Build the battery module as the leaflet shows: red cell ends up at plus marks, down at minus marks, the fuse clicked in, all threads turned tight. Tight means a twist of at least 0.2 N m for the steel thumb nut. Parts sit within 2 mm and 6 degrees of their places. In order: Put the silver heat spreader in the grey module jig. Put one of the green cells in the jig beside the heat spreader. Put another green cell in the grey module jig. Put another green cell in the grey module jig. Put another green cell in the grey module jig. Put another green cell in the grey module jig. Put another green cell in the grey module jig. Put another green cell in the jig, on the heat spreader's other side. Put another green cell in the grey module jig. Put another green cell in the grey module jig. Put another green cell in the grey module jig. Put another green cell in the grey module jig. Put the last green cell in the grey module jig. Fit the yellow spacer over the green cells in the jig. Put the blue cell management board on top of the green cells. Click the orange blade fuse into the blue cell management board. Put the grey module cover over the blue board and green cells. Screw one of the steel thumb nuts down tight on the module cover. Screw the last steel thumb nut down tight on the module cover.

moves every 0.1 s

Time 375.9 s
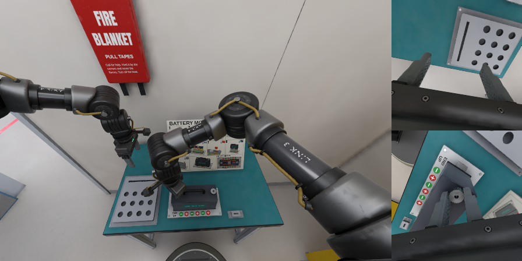C545 R478653308501600500431500572023e530560325 L432633340500600500505500400084e386535311 E498545

R500500500500492500500e500501500 L500500500
hold
hold
hold
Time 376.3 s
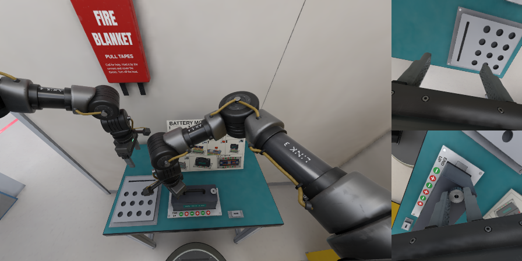C545 R478653308501600500427500568023e530560325 L432633340500600500505500400084e386535311 E498545

hold
R500500500500514500490
R500500500500528500500e499497500
R500500500500537500500
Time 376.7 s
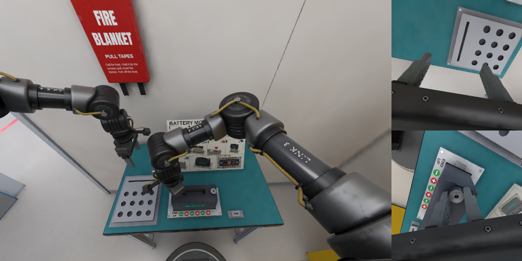C545 R478653308501600500439500579023e530560325 L432633340500600500505500400084e386535311 E498545

R500500500500537500500e500500500
R499500500500525500500
hold
R500500501500503500500
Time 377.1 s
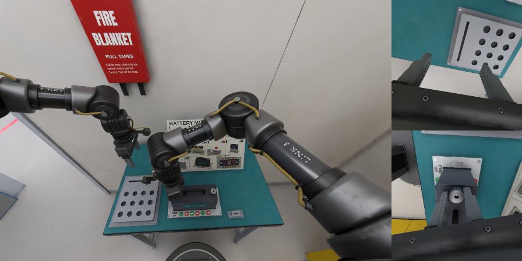C545 R478653308501600500468500595024e530560325 L432633340500600500505500400084e386535312 E498545

hold
hold
R500500501501504500500
R500500501501508500500
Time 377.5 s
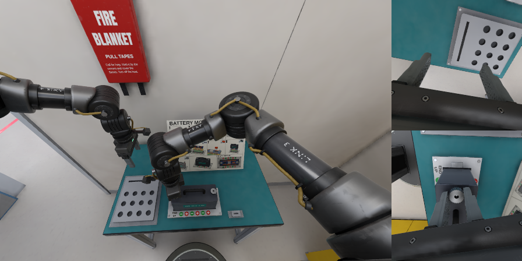C545 R478653308501600500471500596024e530560325 L432633340500600500505500400084e386535312 E498545

R500500500500511500500
R500500501500511500500e500496500
R500500501500507500500
hold
